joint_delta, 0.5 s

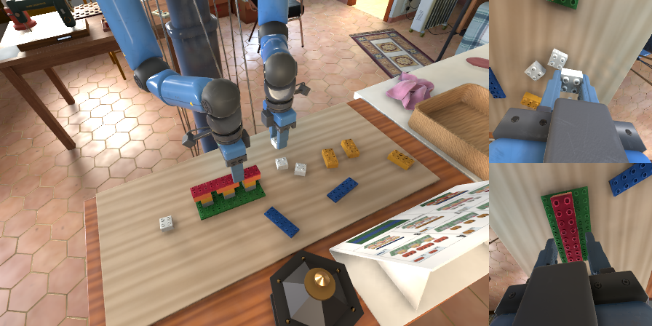R joints -19 5 104 1 -109 -68, 438 -90 913, -1 2 -100, 100 -6 -1, 48. L joints -26 -3 110 0 -107 -63, 382 72 895, 0 1 -100, -100 -2 0, 30. Torso joints 762. Base. Camera 857 -210 1432, -62 22 -75, 41 91 -7

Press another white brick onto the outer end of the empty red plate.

R670482542492474353500 L409652348499498559470 B500500500
